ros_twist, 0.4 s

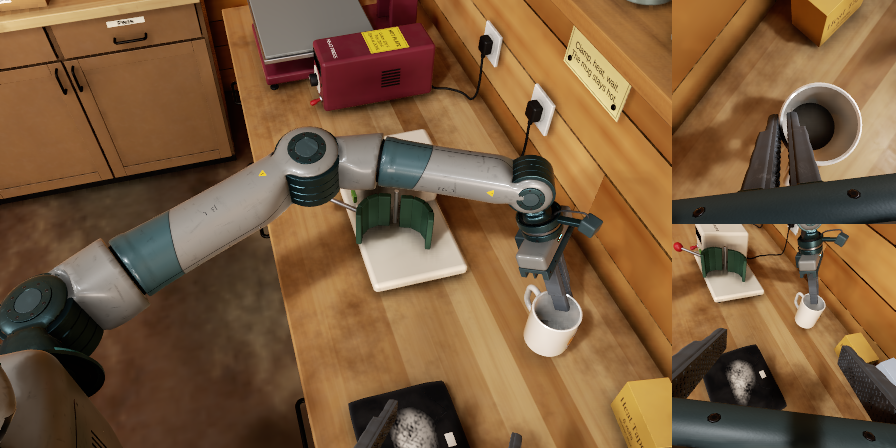R 542 -48 1234, 52 65 -56, 83 -55 12, 128. L 869 201 1004, 30 -30 -90, -72 -70 -1, 9. Camera 383 -273 1889, 12 64 -76, 97 -23 -4

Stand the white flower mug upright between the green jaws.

right_twist: {linear: {x: 0.000, y: 0.001, z: 0.000}, angular: {x: 0.00, y: 0.00, z: 0.00}}
right_gripper: {position: 0.128}
left_twist: {linear: {x: -0.080, y: 0.069, z: 0.039}, angular: {x: 0.00, y: 0.01, z: 0.69}}
left_gripper: {position: 0.000}
